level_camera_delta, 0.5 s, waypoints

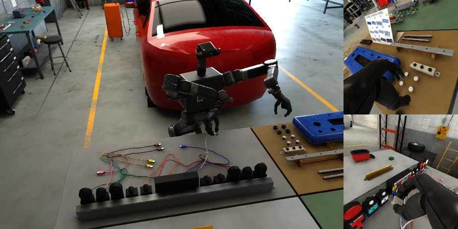R 209 915 1195, 13 86 -50, -83 -19 -53, 12, tips 15 31 124, 23 58 125, 7 58 126, -10 43 56, -22 42 51. L 691 971 1459, -6 99 -12, -89 0 45, 44, tips 15 -17 125, 23 -76 126, 7 -76 125, -10 -40 66, -21 -39 59. Base. Camera 1191, -2 55 84, 100 3 0

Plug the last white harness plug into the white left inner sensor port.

R442602465528533499488t502526490i499488495m498486493r500500500l501500500 L501500499500500500501t500501500i500500500m500500500r500500500l500500500 B500500500
